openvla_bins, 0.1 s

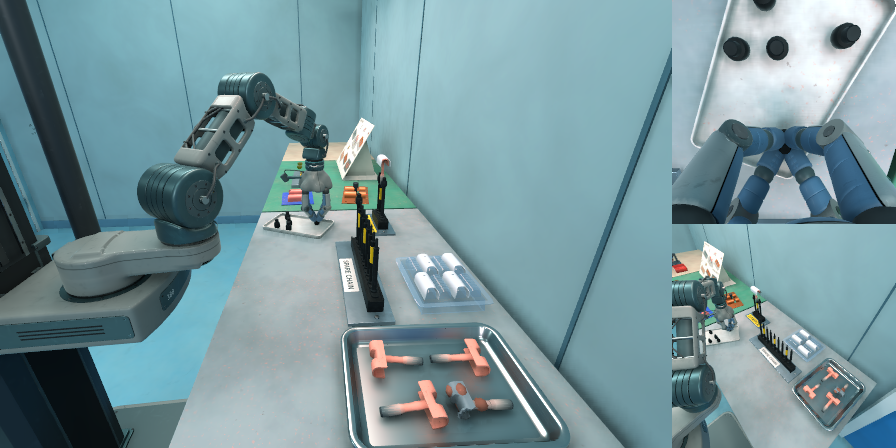R -66 -27 1061, 1 92 40, 66 -30 69, 6, tips 0 -11 157, 13 0 157, 0 14 157, -12 0 157. Base. Camera 435, 0 -92 -40

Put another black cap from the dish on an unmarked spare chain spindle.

128 125 127 128 128 128 0 128 128 128 128 128 128 128 128 128 128 128 128 128 128 128
